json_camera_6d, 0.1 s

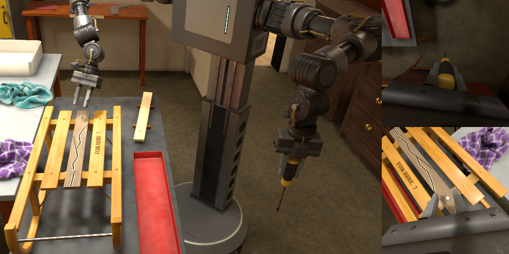R -439 -95 1471, -25 97 -3, -95 -24 21, 34. L 263 119 986, -8 84 54, 99 11 -1, 29. Base. Camera 1744, 8 -84 -54
{"right": {"position": [-0.439, -0.095, 1.471], "rotation": [-0.201, -0.079, -0.976, -0.947, -0.241, 0.214], "gripper": 0.034}, "left": {"position": [0.263, 0.119, 0.986], "rotation": [0.066, -0.536, 0.842, 0.994, 0.105, -0.011], "gripper": 0.029}, "base": [0.000, 0.000, 0.000]}

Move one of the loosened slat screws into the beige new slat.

{"right": {"position": [-0.440, -0.085, 1.478], "rotation": [-0.201, -0.078, -0.976, -0.947, -0.240, 0.214], "gripper": 0.024}, "left": {"position": [0.263, 0.119, 0.986], "rotation": [0.066, -0.536, 0.842, 0.994, 0.105, -0.011], "gripper": 0.000}, "base": [0.000, 0.000, 0.000]}
